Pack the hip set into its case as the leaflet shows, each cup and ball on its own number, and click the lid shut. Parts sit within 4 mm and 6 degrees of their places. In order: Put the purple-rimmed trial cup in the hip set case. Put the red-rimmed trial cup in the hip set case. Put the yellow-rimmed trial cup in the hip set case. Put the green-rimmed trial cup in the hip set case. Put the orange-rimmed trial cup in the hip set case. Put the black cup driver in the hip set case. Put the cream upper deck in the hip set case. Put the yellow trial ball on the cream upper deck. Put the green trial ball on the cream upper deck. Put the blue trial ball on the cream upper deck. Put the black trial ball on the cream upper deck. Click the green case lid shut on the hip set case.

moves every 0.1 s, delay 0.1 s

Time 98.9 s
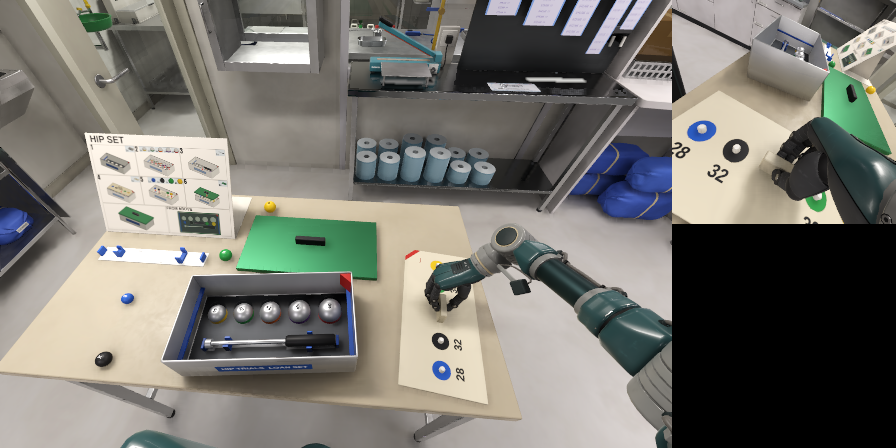C548 R565663330497597475401500513010t515534624i519559625m504558625r487558621l472556609e600589267

R499460500e512480498
R497451500500501500500t502530487i501481492r500498499e512479498
R490448499500503500500e512478496
R481451498499505500500
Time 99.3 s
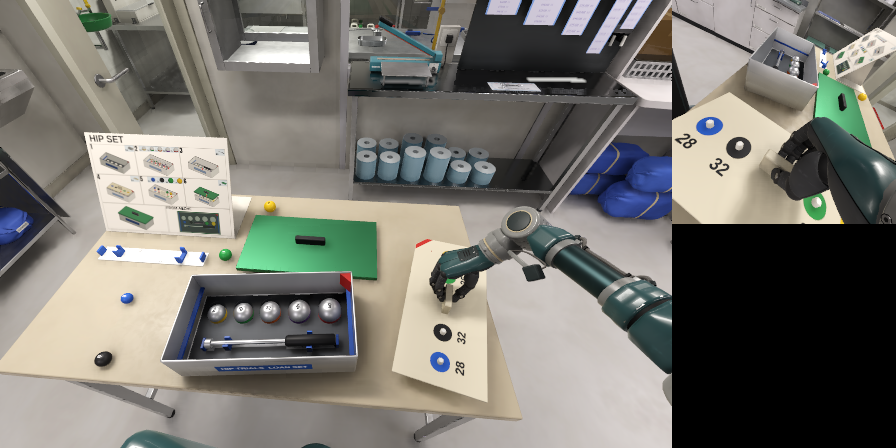C548 R565648330497597476401500513010t517534624i519560625m503558625r488556621l472556609e605581264

R468463496499510500500
R458474495500515500500t501530486
R453482494500518500500
R453486495500519500500e504494496
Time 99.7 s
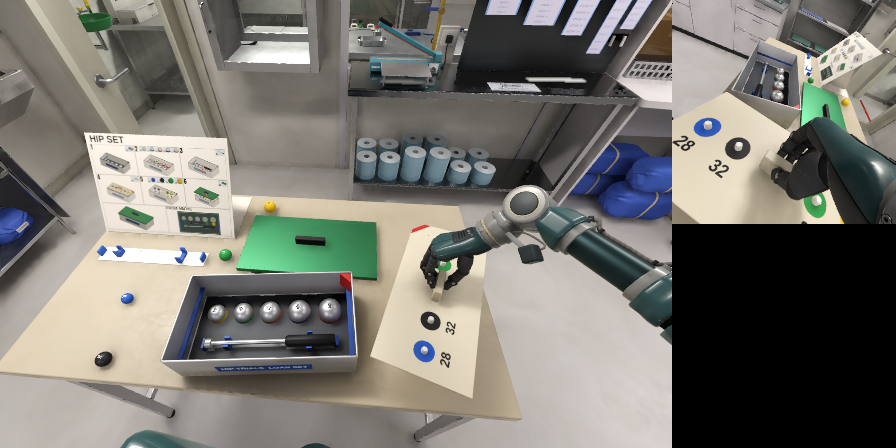C548 R553633329494597476404500527010t517534624i520560625m503558625r488556621l472556609e609576261

R453490495500520501500e502493500
R453491495500520501500t500530487e500493503
R453492494500519500500e497494507
R453493494500519500500e494492512
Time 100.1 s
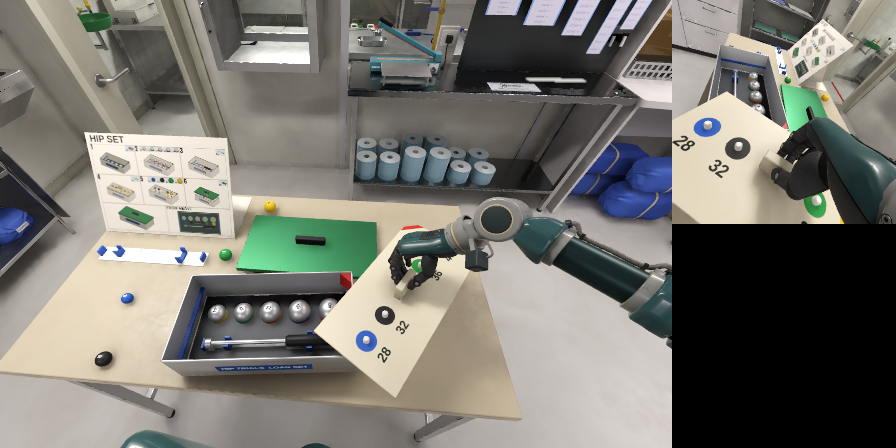C548 R533628327487597479415500553010t516534624i520560625m503558625r488556621l472556609e610573261

R453494494500519500500
R453495494500520500500
R452496493499520501500
R452498493499519500500
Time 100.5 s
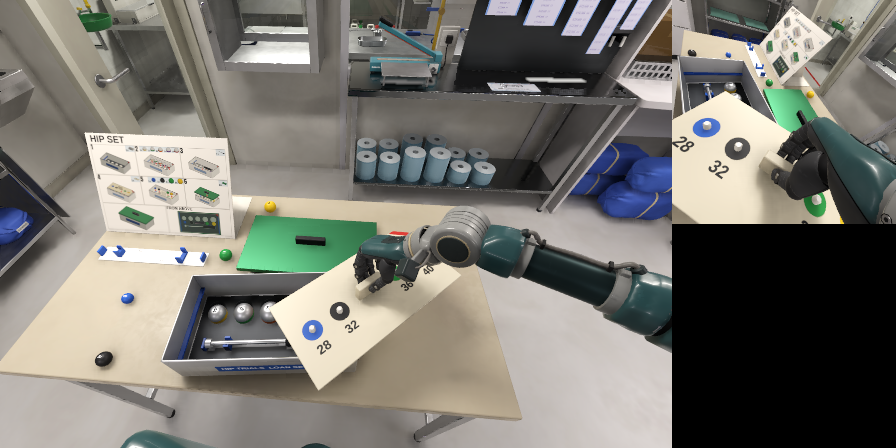C548 R514627325482597484433500574010t516534624i520560625m503558625r488556621l472556609e606570268

R452498494500519500500
R452499494500520500500
R452500494500520500500
R452500494500520500500
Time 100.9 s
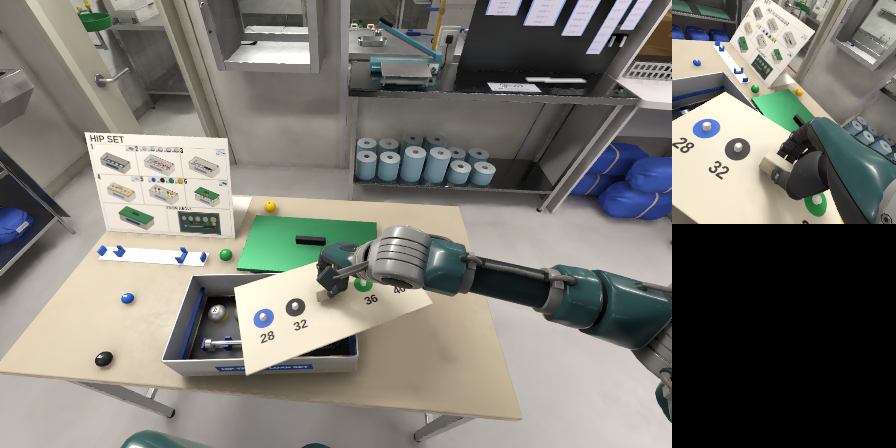C548 R494626322478597489456501590010t516534624i520560625m503558625r488556621l472556609e594577279

R453502494500519500500t499530486m501489495
R454505494500518500500
R457507494500514500500e450516517
R461509495500510500500e456513512
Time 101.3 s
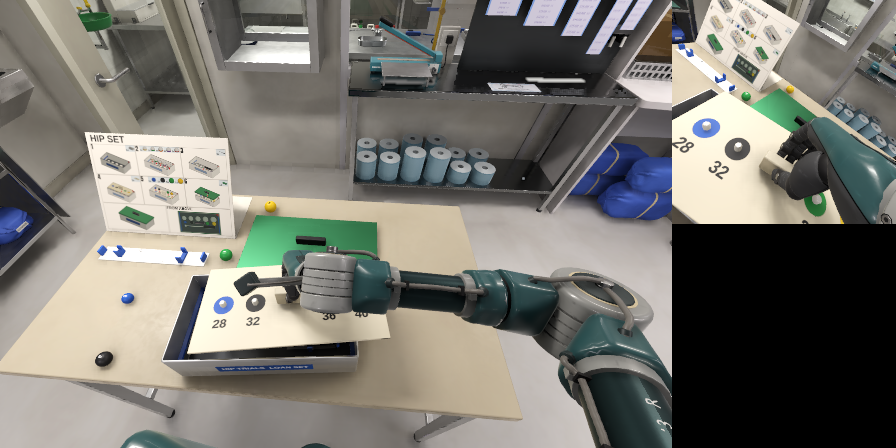C548 R475628320475597495482500598010t515534624i520560625m503558625r488556621l472556609e574587289

R473513497e470510506
R484515497500502500500e483509501
R494509498501501500500
hold
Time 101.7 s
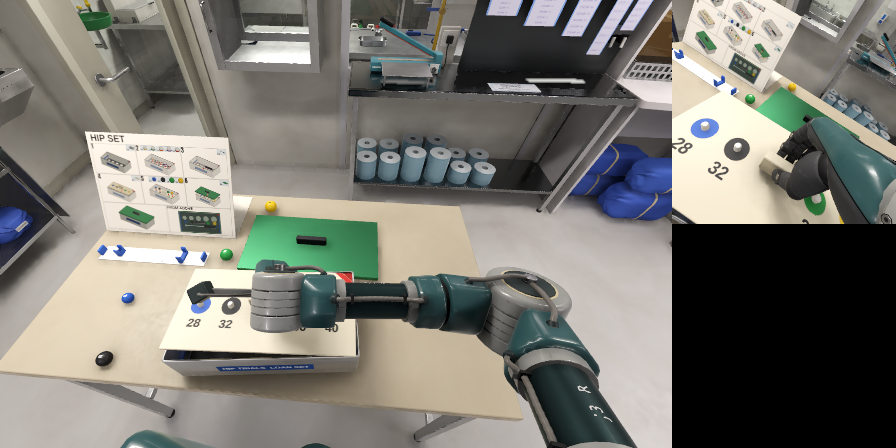C548 R463633319475597497492500600010t515534624i520559625m503558625r488557621l472556609e561591292

R500499499
hold
hold
hold
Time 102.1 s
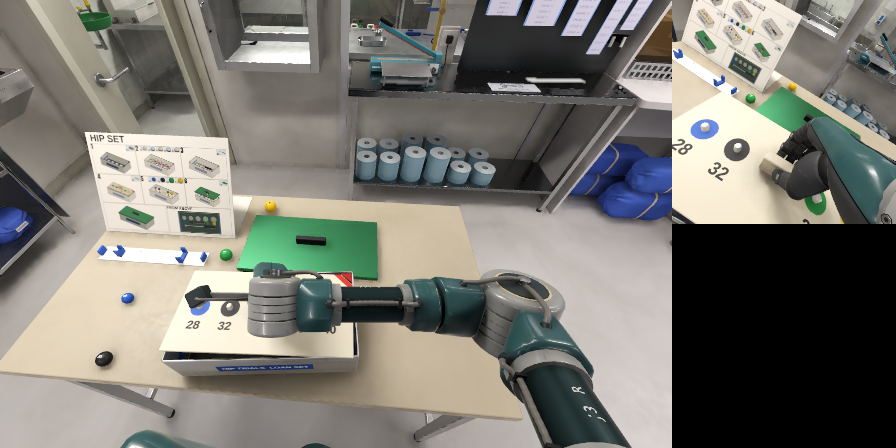C548 R462634319475597498492500600010t515534624i520559625m503558625r488557621l472556609e560592292

R500499499
R501499499
hold
hold
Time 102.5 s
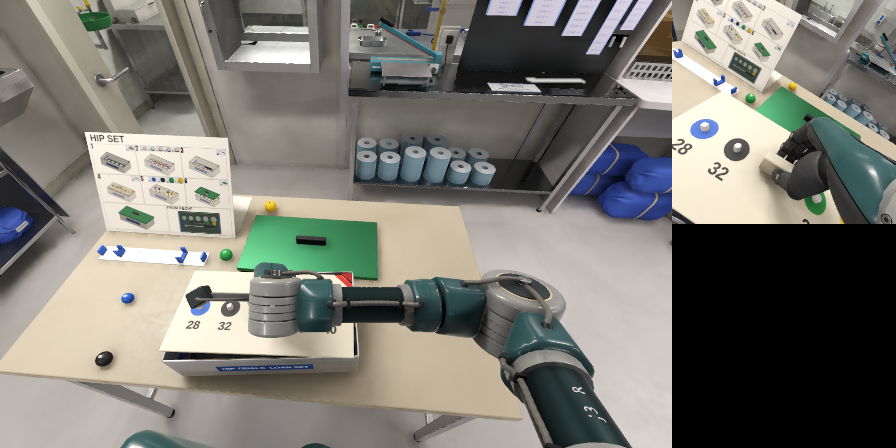C548 R462634319475597498492500600010t515534624i520559625m503558625r488557621l472556609e560592292

hold
R499499500500497499500t500529487m502488494
R499499501500494498500
R499502501499495497500
R499504501497498497500e497506498
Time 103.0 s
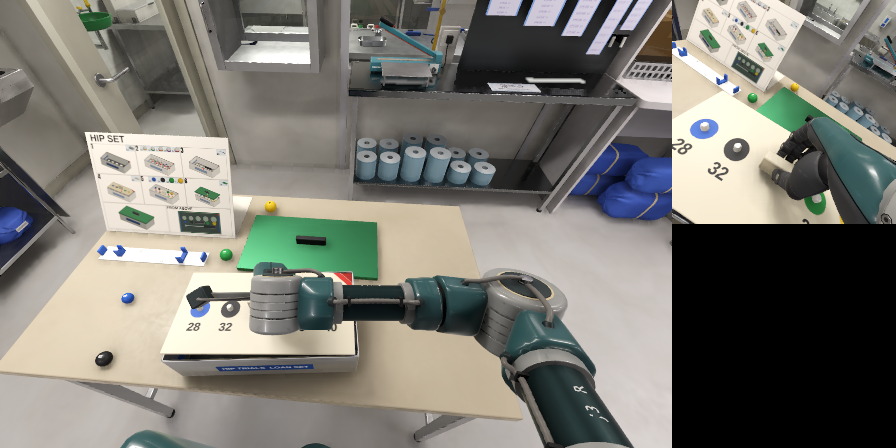C548 R462635319476597497488500599010t515534624i520559625m504558625r488557621l472556609e560591292

R497505501e495512495
R497506501e496513494
R497506500e498512494
R498508500e499513493
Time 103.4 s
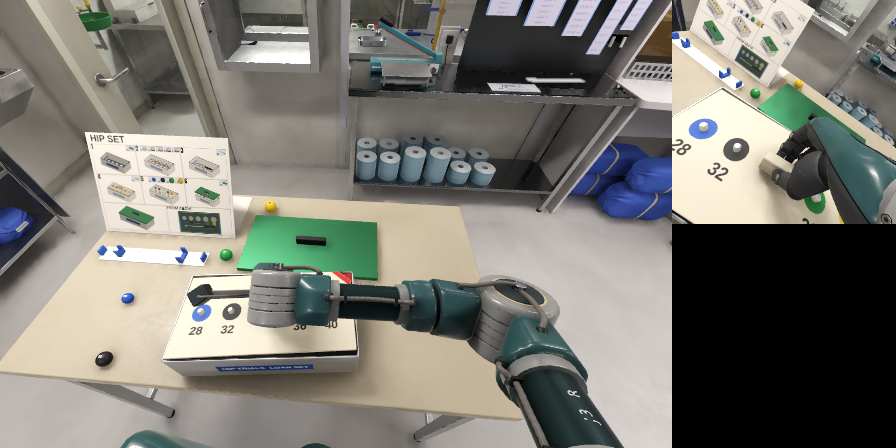C548 R462637320479598494486503599010t515534624i520559625m504558625r488557621l472556609e558595291

R499511499502500501500e501516490
R500512498503500502500e503516489
R501514497503500502500t500531486i500484493r500498499
R501515496503500502500
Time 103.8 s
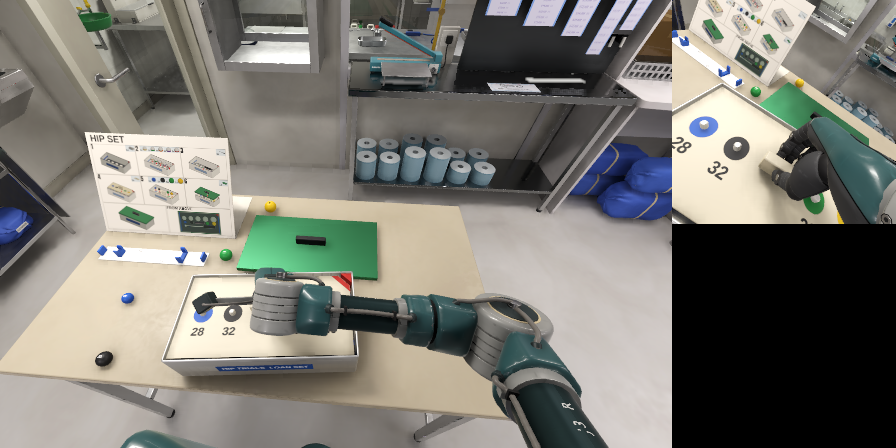C548 R462642320478597496487501599010t515533624i520559625m504557625r488556621l472556609e559601287

R500514497503500502500
R499512497
R499510498
R499508499
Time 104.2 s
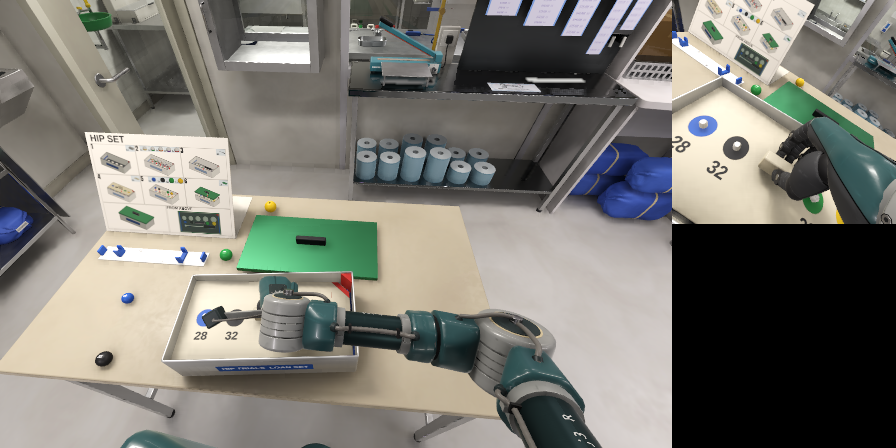C548 R462648319475597500487497599010t515533624i521559625m504558625r487557621l472556609e560606283

R500505500
R500504500
hold
hold
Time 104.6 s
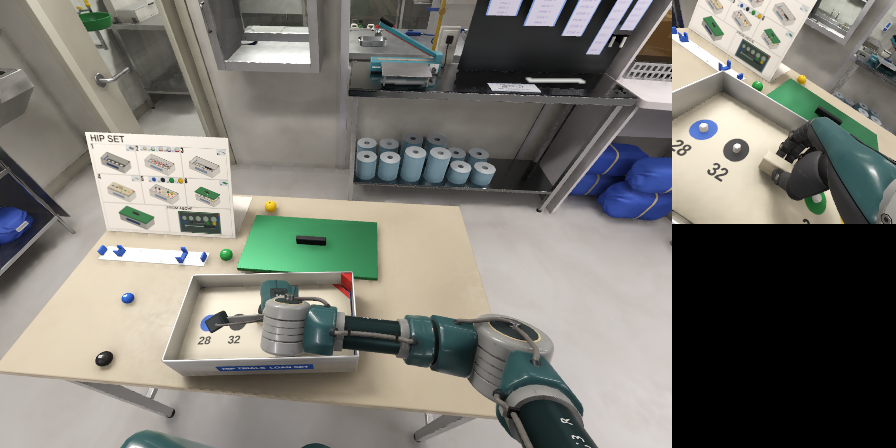C548 R462651319475597500487497599010t515533624i521559625m504557625r487556621l472556609e560607282

R499499499
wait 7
Rt499522492i499489496m500492496r500499500
Rt500507498i500497499m500497499
Rt500499500i500501500m500501500r500501500l500501500
Rt500499500i500501500m500501500r500501500l500502500
Rt500498500i500502500m500502500r500502500l500503500
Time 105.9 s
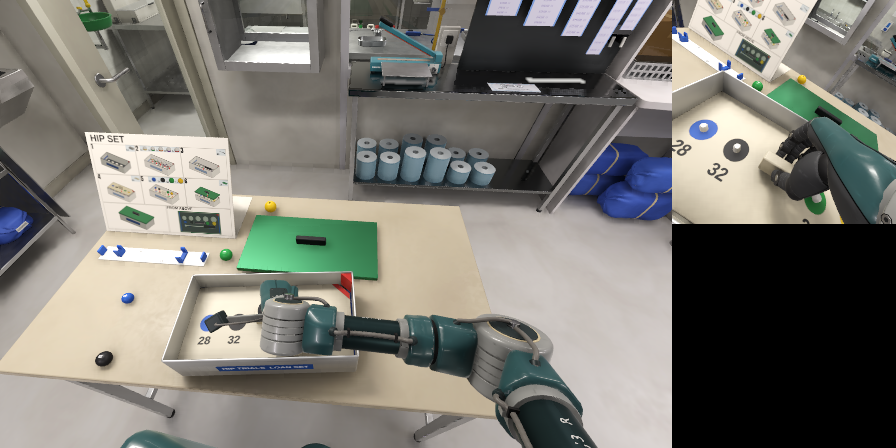C548 R462651319475597499487497599012t515532624i521560625m504558626r487557621l472556609e560607282

Rt500498500i500502500m500502500r500503500l500503500
Ri500502500m500502500l500503500
Rm500503500r500503500l500503500
R500498500i499500500r500503500l500507500
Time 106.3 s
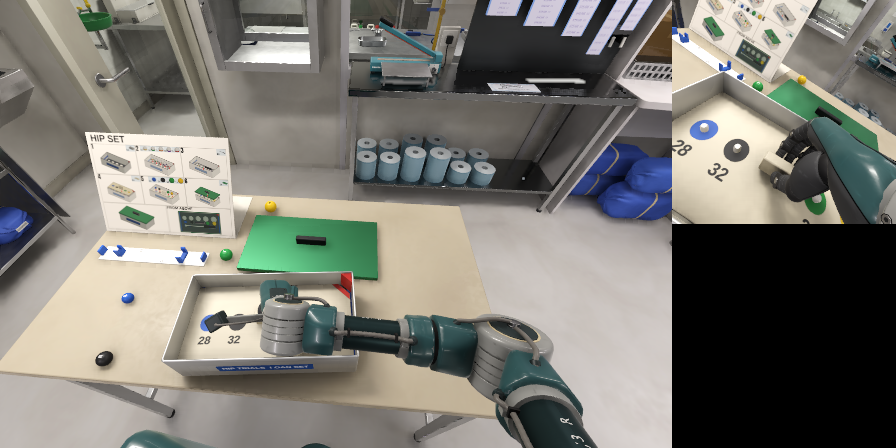C548 R462651319475597500486497599017t515530624i521562625m504561626r487560621l472559609e560607282

R500488500t500501500
R502475501501501500500r500502500
R510466508500504501500l500501500
R517466513500506502500i501501500e513484507
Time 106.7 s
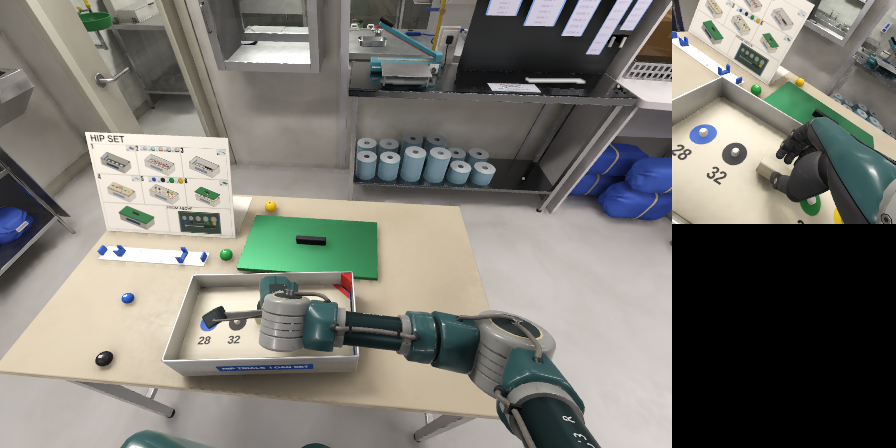C548 R462645319475597500487496599018t515530624i521563625m504563626r487563621l472566609e561605284

R512478509500504501500e510488505
hold
R499500499
hold
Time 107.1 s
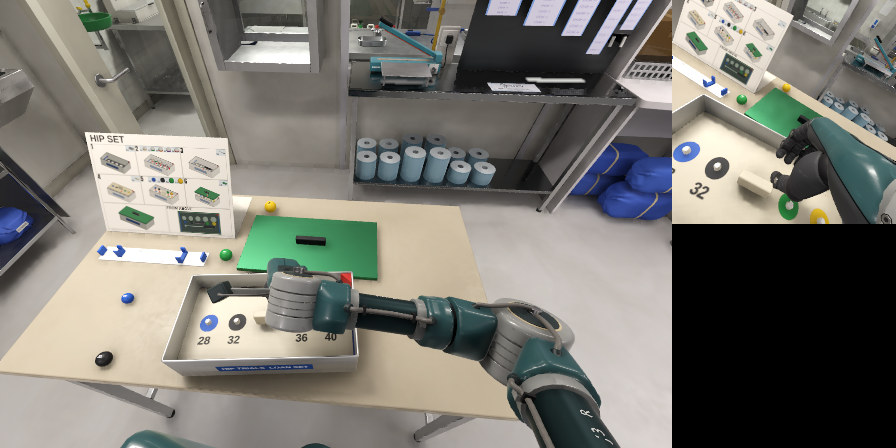C548 R467636323473596501493497600018t515530624i521563625m504563626r487563621l472566609e564601285

hold
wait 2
R499501500
hold
hold
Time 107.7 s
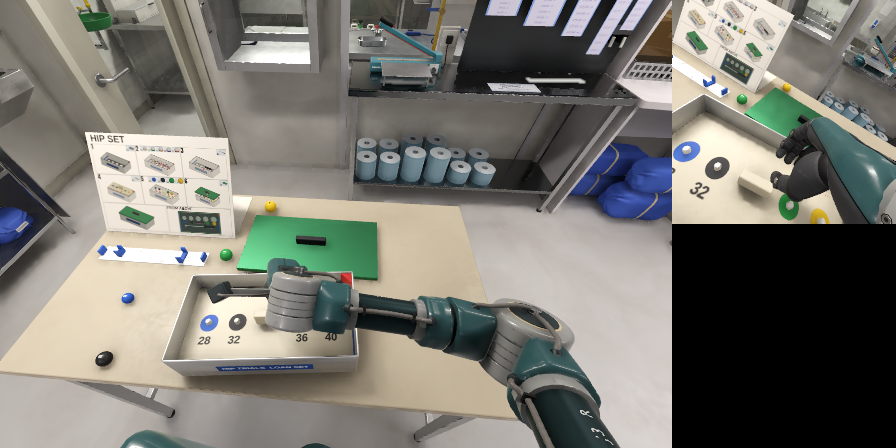C548 R467636323474596501493497600018t515530624i521564625m504563626r487563621l472566609e564601285

hold
Rt500498500i500503501m500499499
Rt499489502i498514503m500491492r501495497l501498499
Rt499474502i496528502m501481474r502482483l504486493
Rt500467500i495535498m502483461r503474461l507474477
Rt501468497i496528496m502492461r501483457l507475459
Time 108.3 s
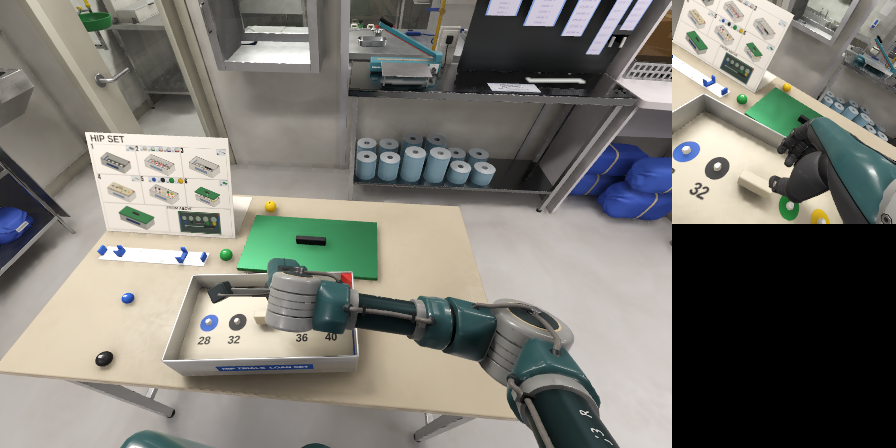C548 R467637323474596501493497600030t514520626i520577628m504553616r489557616l473562608e564601285

Ri497516496m501498475r501495464l502488460
hold
Rm500499496r500502494l500501493
Rt500503501m500500498r500501497l500500496
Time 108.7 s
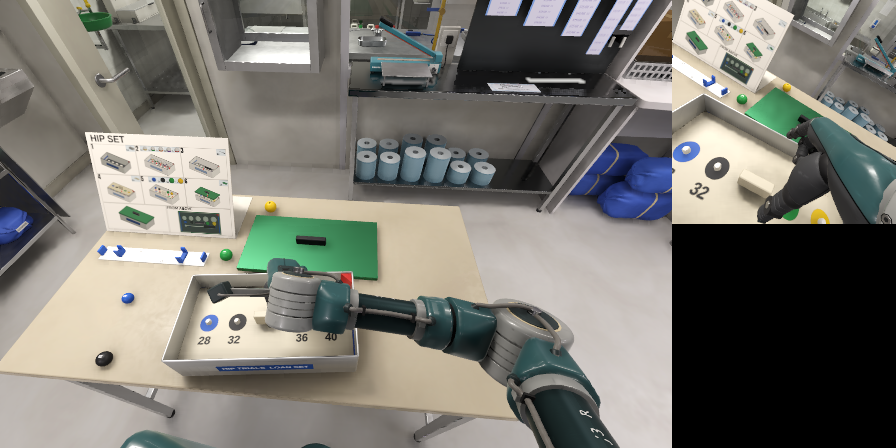C548 R467636323474596501493497600071t515489623i515606624m506543576r490540569l479539563e564601285

R505496503500501500500t500510501i500494502
R513491510500503501500t500511501i500489502
R522487517499506502500t500512500i500488501
R528486522499507503500t500511500i500488500
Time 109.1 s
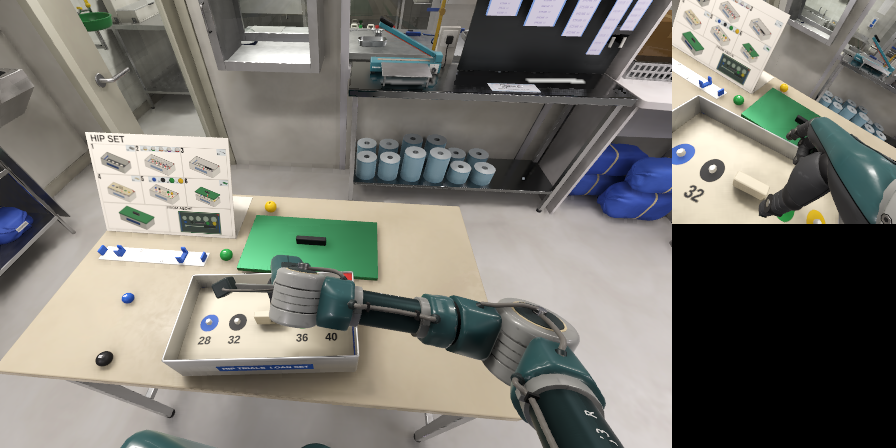C548 R471634326473596502496497600057t516498625i515597626m506543574r490541566l478539559e568600285

R532487525500508502500t500512500i500490500e522490496
R534489527500508502500t500507500i500489500e522489496
R532492526500508502500t500506500i500495500e520492495
R529495523500507502500i500496500e517495494
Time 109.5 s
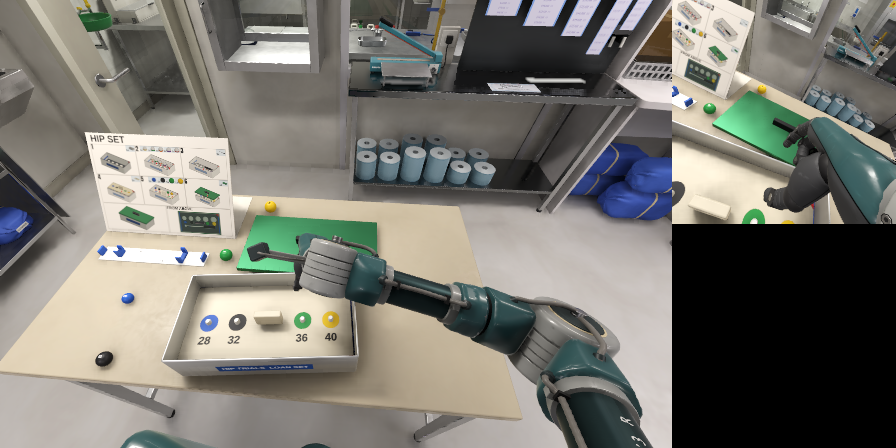C548 R483629336470595504506498600040t516510625i515586626m506543574r490541566l478539559e574597283

R524497519500505501500t500504500i500497500e513495495
R519498516500503501500t500512499i501488499m500500497r500500498l501501498e511495496
R512499510t500502500i500497500m500500499r500499500l501500500
Rt500497500i500502500m500500501
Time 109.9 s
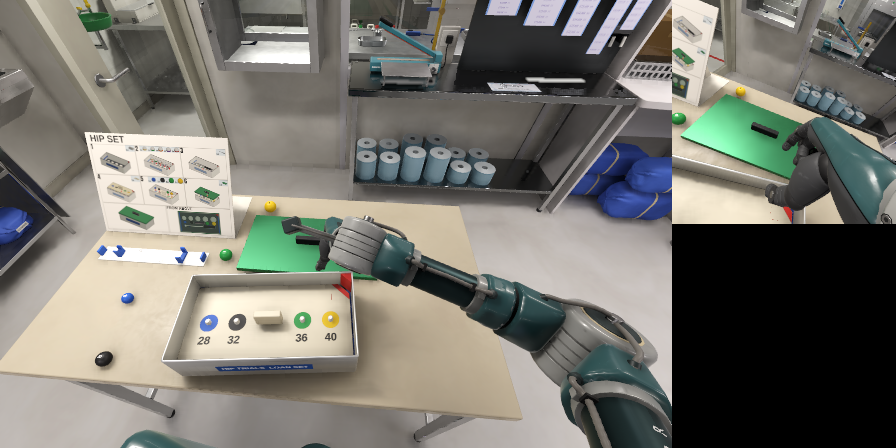C548 R493628345468595506513498599031t515515624i515579625m506543574r490541566l478539559e580594281

R499500500i499506500m500500502r500500501
hold
hold
hold
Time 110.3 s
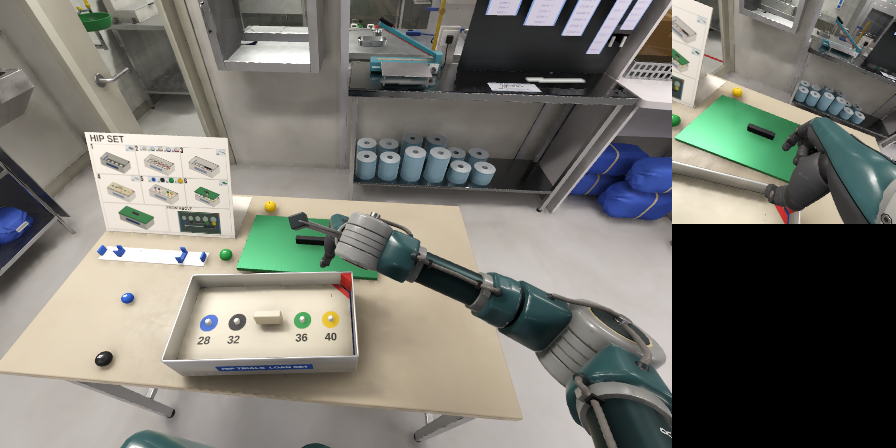C548 R495628346468594506514498599035t515513624i515581625m506543574r490540566l479539559e581594281

hold
R498500499
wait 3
B500502500
B499508500
B498516500
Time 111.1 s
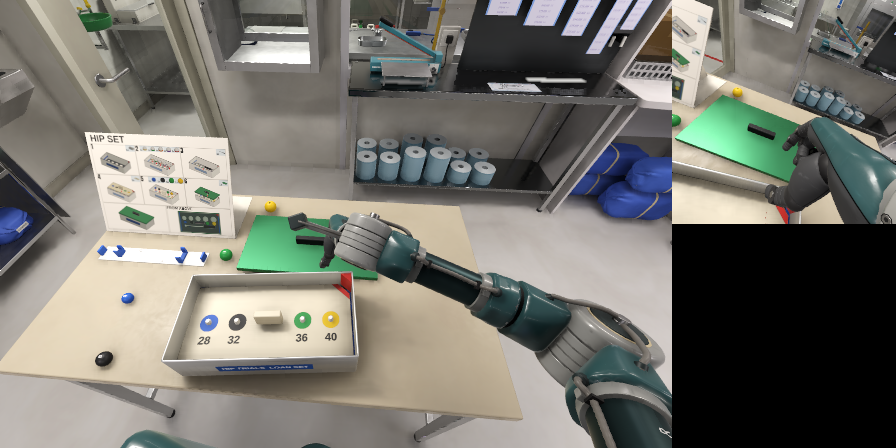C548 R494628346468594506514498599035t515512624i515581625m506543574r490540566l479539559e581594281

B497525500
B496533500
B495540500
B494546500
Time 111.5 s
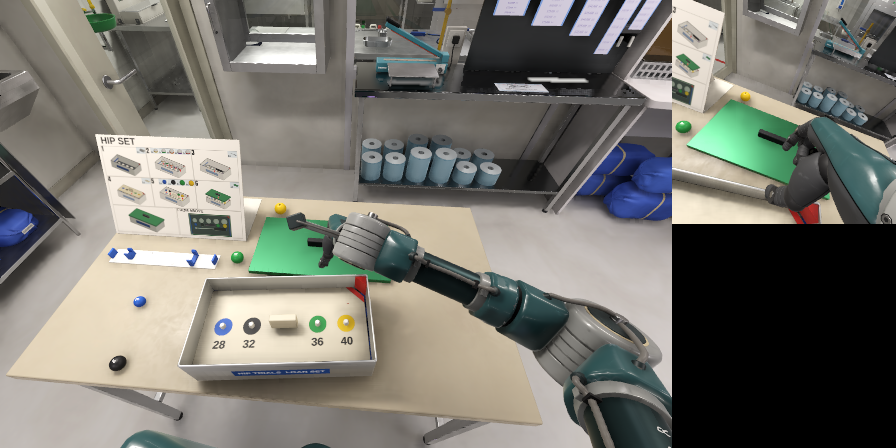C548 R494628346468594506514498599035t515512624i515581625m506543574r490540566l479539559e582594281

R499499499 B493551500
B493556499
B493560499
B492564499
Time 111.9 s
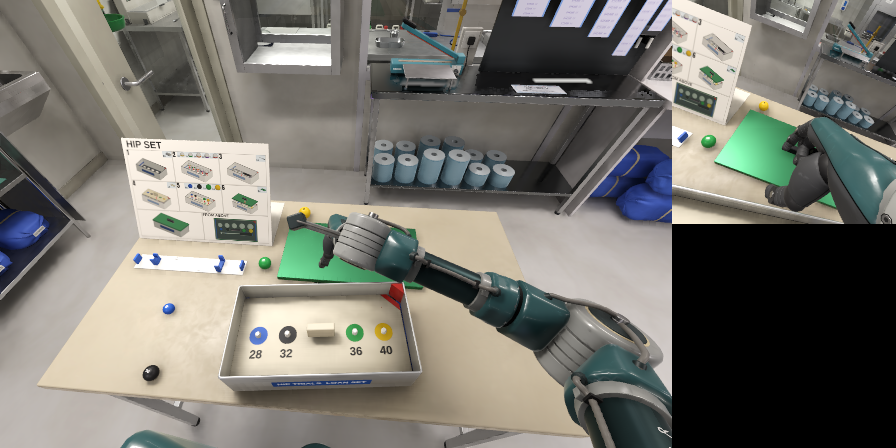C548 R494627346468594506514498599035t515512624i515581625m506543574r490540566l479539559e583594281

B491566500
B491567500
B492566500
B492565500
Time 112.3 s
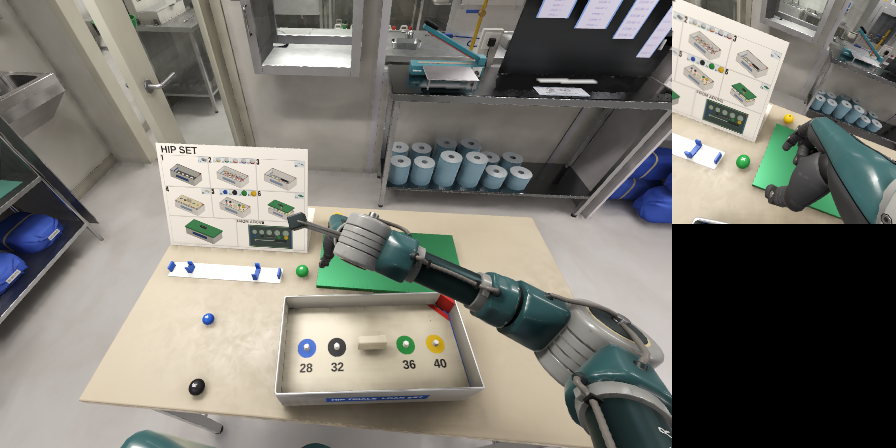C548 R494627346468595506514498599035t515512624i515581625m506543574r490540566l479539559e584594280

B492563499
B492561499
B493557499
B494552500
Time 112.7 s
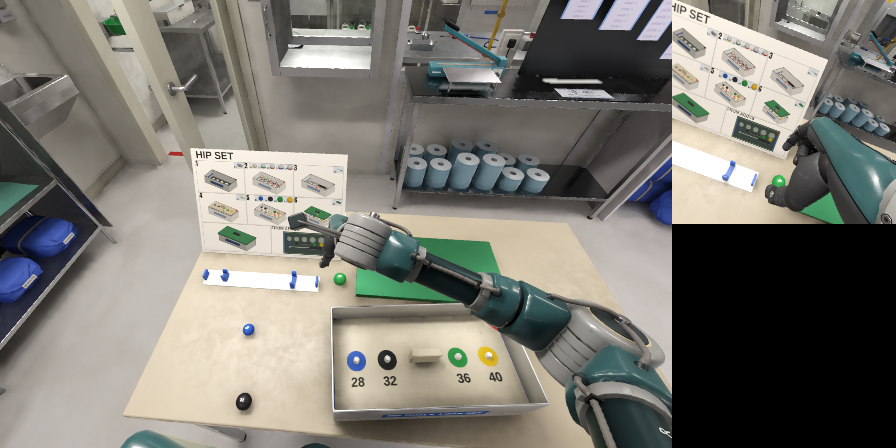C548 R495628346468595506514498599035t515512624i515581625m506543574r490540566l479539559e584594280

B494546500
B495539500
B496532500
B497525500
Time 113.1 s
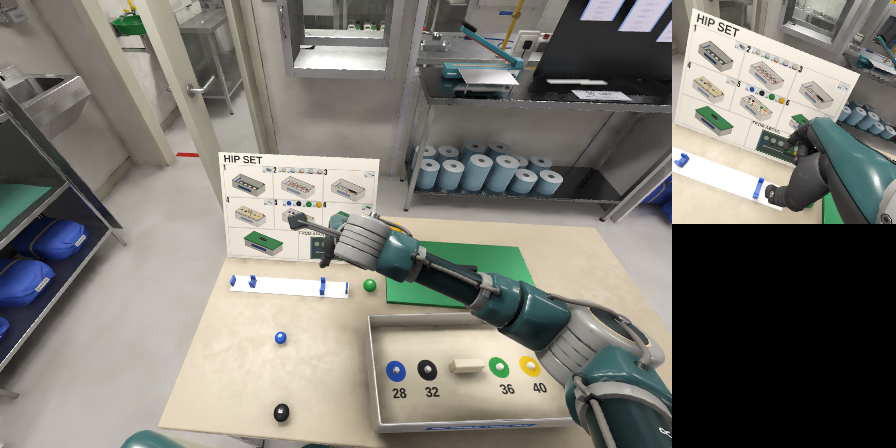C548 R495628346468595506514498599035t515512624i515581625m506543574r490540566l479539559e583594280

B498518500
B499509500
hold
hold
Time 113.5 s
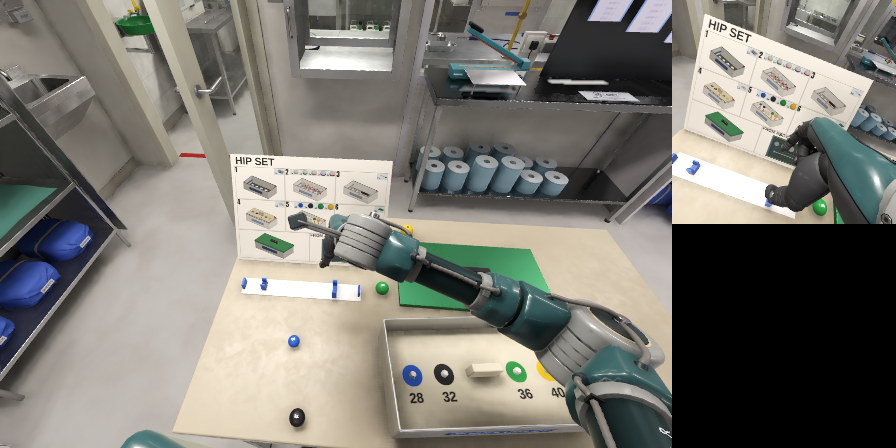C548 R495628346468595506514498599035t515512624i515581625m506543574r490540566l479539559e582594281

R513500495500501500500 B500500500
R524501491500503501500
R536502489500506502500
R543503490500509502500e531500473
